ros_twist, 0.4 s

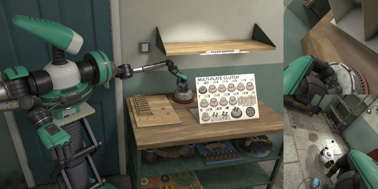R 485 -202 278, 13 2 -99, 97 21 13, 5, tips 15 32 125, 16 61 126, 7 43 74, -10 40 66, -21 39 59. L 142 842 103, -1 1 -100, -63 -77 0, 12, tips 24 -33 124, 25 -60 124, 6 -61 125, -10 -43 56, -22 -41 51. Base. Camera 1076 -389 801, -67 59 -44, 66 75 0

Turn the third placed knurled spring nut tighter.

right_twist: {linear: {x: 0.000, y: 0.000, z: 0.000}, angular: {x: 0.00, y: 0.00, z: 0.00}}
right_gripper: {position: 0.005}
right_thumb: {thumb_x: 0.000, thumb_y: 0.000, thumb_z: 0.000}
right_index: {index_x: 0.000, index_y: 0.000, index_z: 0.000}
right_middle: {middle_x: 0.000, middle_y: 0.000, middle_z: 0.000}
right_ring: {ring_x: 0.000, ring_y: 0.000, ring_z: 0.000}
right_little: {little_x: 0.000, little_y: 0.000, little_z: 0.000}
left_twist: {linear: {x: -0.002, y: -0.001, z: 0.000}, angular: {x: 0.00, y: 0.00, z: 0.00}}
left_gripper: {position: 0.020}
left_thumb: {thumb_x: 0.001, thumb_y: 0.015, thumb_z: 0.001}
left_index: {index_x: 0.003, index_y: -0.010, index_z: 0.001}
left_middle: {middle_x: 0.002, middle_y: -0.013, middle_z: 0.000}
left_ring: {ring_x: 0.000, ring_y: 0.000, ring_z: 0.000}
left_little: {little_x: 0.000, little_y: 0.000, little_z: 0.000}
cmd_vel: {linear: {x: 0.000, y: 0.000}, angular: {z: 0.000}}
